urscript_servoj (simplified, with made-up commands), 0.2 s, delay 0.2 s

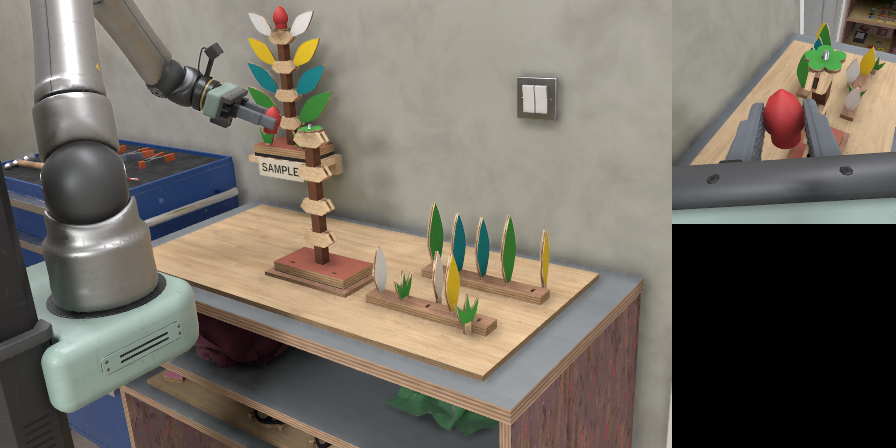R joints -59 31 -25 110 -59 68 -48, 517 124 311, 45 -79 -41, -87 -50 1, 32. Torso joints 558. Base. Camera -467 -902 593, 70 63 -33, 65 -76 -8
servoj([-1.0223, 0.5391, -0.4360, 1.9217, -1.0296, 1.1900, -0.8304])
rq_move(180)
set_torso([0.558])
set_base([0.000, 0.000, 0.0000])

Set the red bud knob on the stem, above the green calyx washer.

servoj([-1.0656, 0.5746, -0.5044, 1.9079, -1.1774, 1.3079, -0.7766])
rq_move(203)
